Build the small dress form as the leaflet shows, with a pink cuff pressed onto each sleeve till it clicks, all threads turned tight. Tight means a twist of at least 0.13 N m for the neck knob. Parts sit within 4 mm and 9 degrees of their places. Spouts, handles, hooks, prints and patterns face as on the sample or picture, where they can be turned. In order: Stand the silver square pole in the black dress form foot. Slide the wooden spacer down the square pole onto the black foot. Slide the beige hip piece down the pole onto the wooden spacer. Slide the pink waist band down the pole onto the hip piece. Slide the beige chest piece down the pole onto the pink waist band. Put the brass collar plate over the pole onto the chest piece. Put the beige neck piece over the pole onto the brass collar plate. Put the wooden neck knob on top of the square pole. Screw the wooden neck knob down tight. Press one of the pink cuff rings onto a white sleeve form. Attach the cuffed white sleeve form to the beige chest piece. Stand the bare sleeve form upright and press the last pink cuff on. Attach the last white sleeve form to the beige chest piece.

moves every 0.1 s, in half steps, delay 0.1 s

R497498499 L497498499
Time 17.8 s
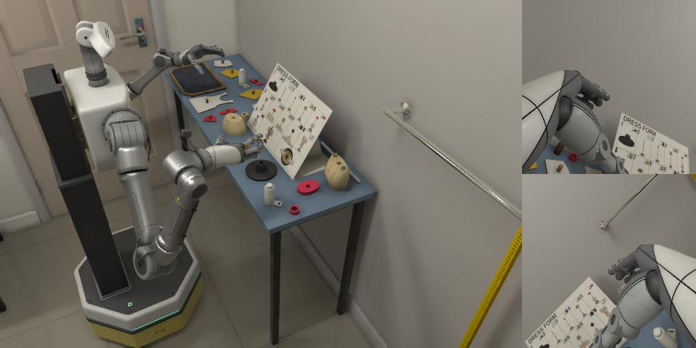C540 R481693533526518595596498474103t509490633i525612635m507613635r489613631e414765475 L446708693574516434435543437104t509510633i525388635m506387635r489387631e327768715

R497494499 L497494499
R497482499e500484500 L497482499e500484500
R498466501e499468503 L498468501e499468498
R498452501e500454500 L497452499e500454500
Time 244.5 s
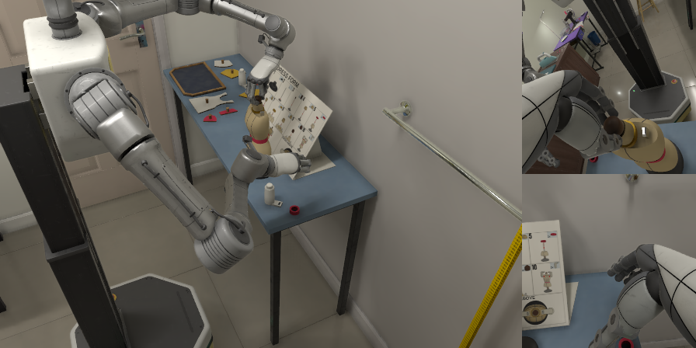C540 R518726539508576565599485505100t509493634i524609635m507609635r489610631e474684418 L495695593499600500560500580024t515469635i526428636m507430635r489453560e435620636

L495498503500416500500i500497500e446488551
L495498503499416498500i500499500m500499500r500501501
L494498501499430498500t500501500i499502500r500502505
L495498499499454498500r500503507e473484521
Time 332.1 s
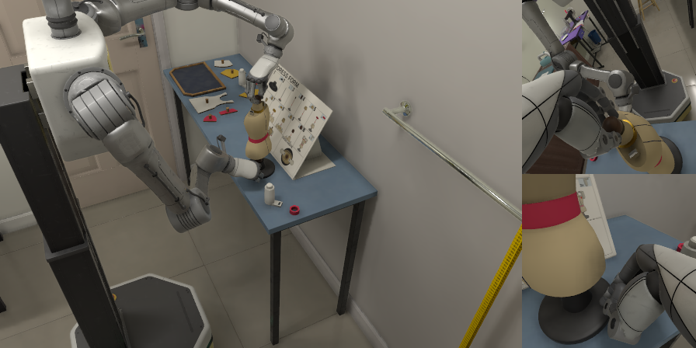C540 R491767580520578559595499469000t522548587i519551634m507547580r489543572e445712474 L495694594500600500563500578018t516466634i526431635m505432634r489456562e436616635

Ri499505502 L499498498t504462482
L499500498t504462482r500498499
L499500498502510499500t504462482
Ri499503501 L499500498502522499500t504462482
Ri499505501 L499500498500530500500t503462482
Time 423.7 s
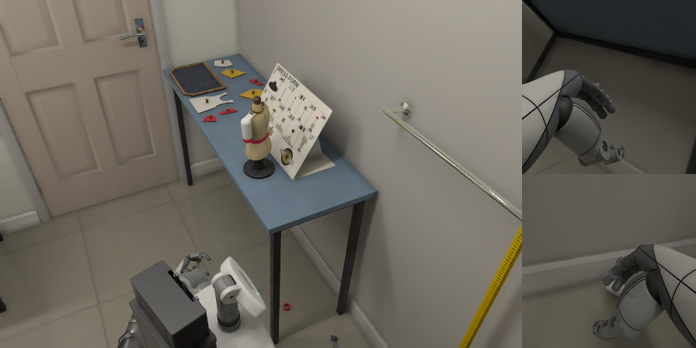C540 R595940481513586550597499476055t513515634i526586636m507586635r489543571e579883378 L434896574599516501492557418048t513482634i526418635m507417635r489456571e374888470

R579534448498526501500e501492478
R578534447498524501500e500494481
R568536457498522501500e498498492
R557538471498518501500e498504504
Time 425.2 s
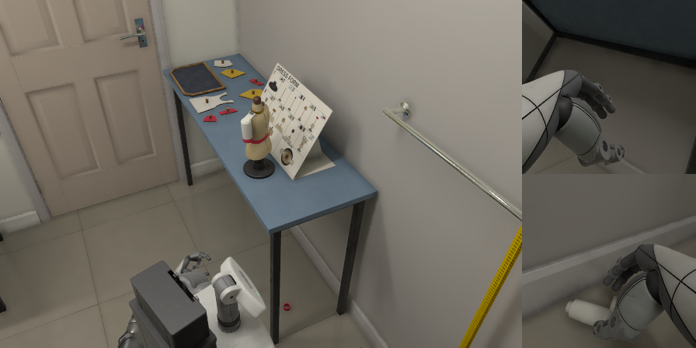C540 R617954471522587544590500456055t513515634i526586636m507586635r489543571e579884377 L434896574599516501492557418048t513482634i526418635m507417635r489456571e374888470

hold
R500506504499500498500
R504518511e480520514
R509534518e470534525
R511544522501500497500t500503500i500498500m500498500e476530533
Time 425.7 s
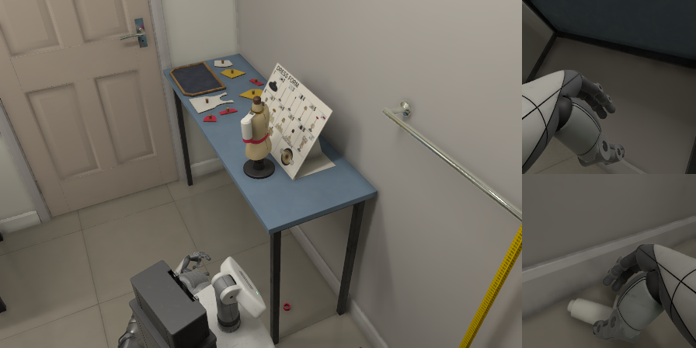C540 R618956473522587544590499456055t513515634i526586636m507586635r489543571e577885379 L434896574599516501492557418048t513482634i526418635m507417635r489456571e374888470

R511544522t501505500i500495500m500495500
R510538520t500502500i500499500m500499500
R506526515t501509499i499496499m500496499r500500499
R506516510t500501500i500498500m500499500r500500501
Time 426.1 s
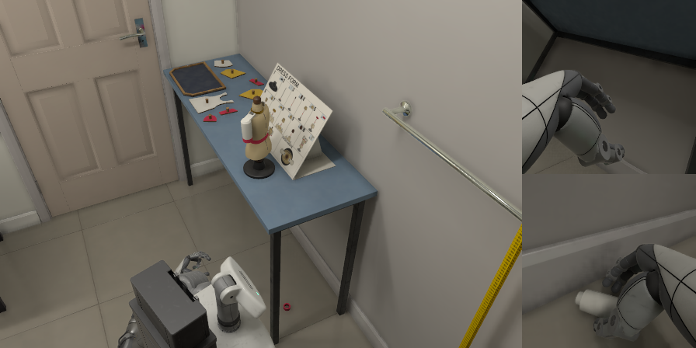C540 R620965477523587544590498456049t513518634i526583636m507584635r489543571e573890386 L434896574599516501492557418048t513482634i526418635m507417635r489456571e374888470

R503508505t500503500i500497500m500498500r500500501
Rt500498500i501500500
Rt500499500
Rt500501500i500498500m500499500
Rt501504500i500495500m500495500
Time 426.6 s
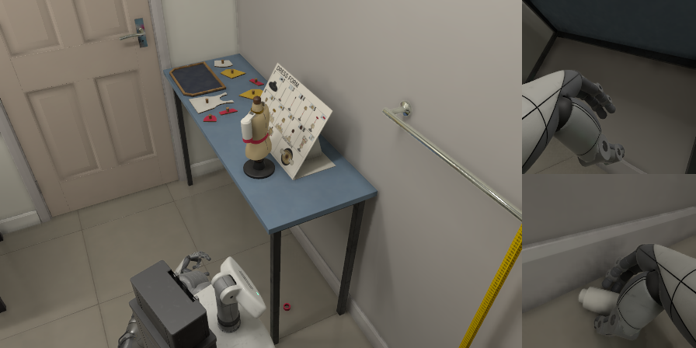C540 R620967478523587544590498456044t514521634i526581635m507581635r489543572e572891388 L434896574599516501492557418048t513482634i526418635m507417635r489456571e374888470

hold
Rt501504500i500495500m500495500
Ri500495500m500496500
Rt500503500i500495500m500496500
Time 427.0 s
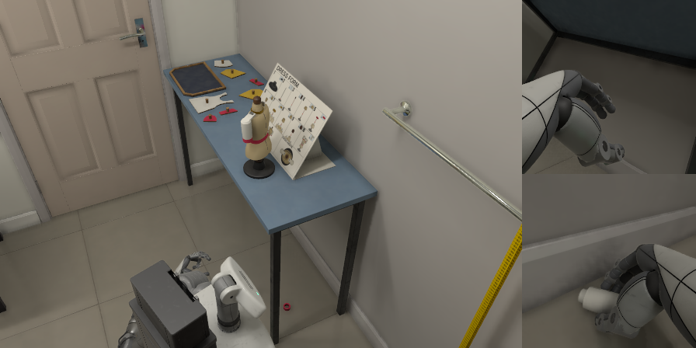C540 R620967478523587544590498456033t514525634i526574635m507575635r489543572e572891388 L434896574599516501492557418048t513482634i526418635m507417635r489456571e374888470

Rt500499500i500498500m500495500
Rm501500500
Rt501511498i499495499m500497499r500500498
Rt502523494i498490497m500492496r500500497
Rt503529491i498486496m499487495r500500497
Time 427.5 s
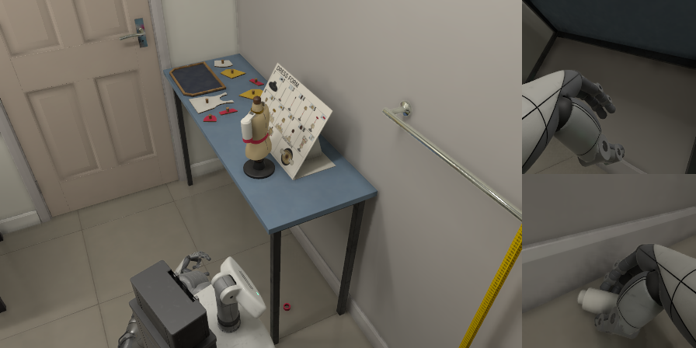C540 R620967478523587544590498456031t514525634i526572635m507573635r489543571e572891388 L434896574599516501492557418048t513482634i526418635m507417635r489456571e374888470

Rt502527492r500500497
Rt502527492i498485496m499487495r500500497
Rt502527492r500500497
Rt502527491r500500497
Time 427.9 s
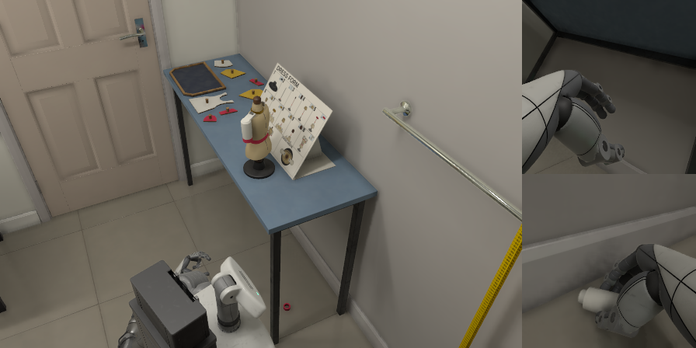C540 R620967478523587544590498456028t515528634i526572635m506572635r489543567e572891388 L434896574599516501492557418048t513482634i526418635m507417635r489456571e374888470

R500498500t502527491r500501497
R500490500t502527491r500501497
R500478500t502527491r500501497
R500460500t502526491e514486489
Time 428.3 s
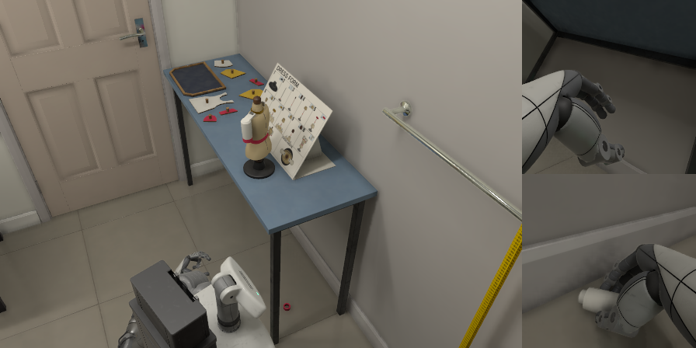C540 R620966478523587544590498456028t515528634i526572636m506573635r489544563e573891387 L434896574599516501492557418048t513482634i526418635m507417635r489456571e374888470

R498444501t502526491r500501498e520482486
R495434503t502526491e518484487
R486432508t502526492r500502499e513488490
R470430520t502526492e510492501
